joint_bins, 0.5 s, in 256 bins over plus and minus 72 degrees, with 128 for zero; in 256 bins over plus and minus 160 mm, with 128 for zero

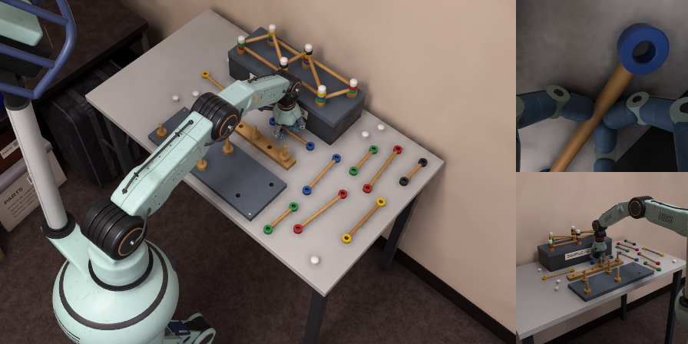R joints -6 67 47 -1 54 4, 681 69 0, 8 0 -100, 100 5 8, 6, tips 0 -16 130, 6 6 129, -6 7 129. Torso joints 288. Base. Camera -245 -716 1576, 39 39 -83, 70 -71 -1

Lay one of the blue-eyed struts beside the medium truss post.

125 117 139 127 128 131 8 128 129 128 127 128 129 128 128 130 128 128 128 128
